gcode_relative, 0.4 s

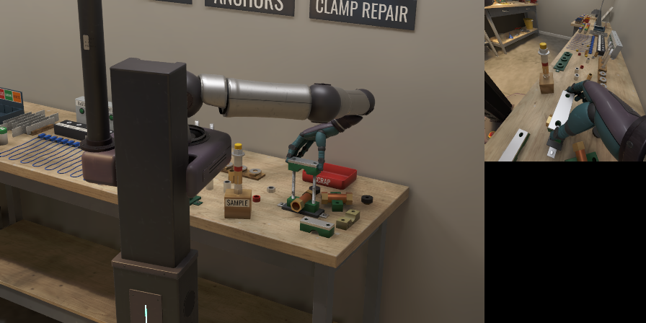R 490 -200 154, -49 10 -87, 20 98 0, 87, tips 15 -2 126, 21 100 125, 4 99 126, -12 97 122, -28 96 107. Base. Camera -1503 -717 969, 88 31 -37, 34 -94 0

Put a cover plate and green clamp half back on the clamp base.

G91 G1 X0.4 Y-0.4 Z-22.6 A0.5 B0.2 C-0.5 S71.8
M100 (thumb) -0.3 -1.4 0.8
M100 (middle) 0.3 1.3 0.2
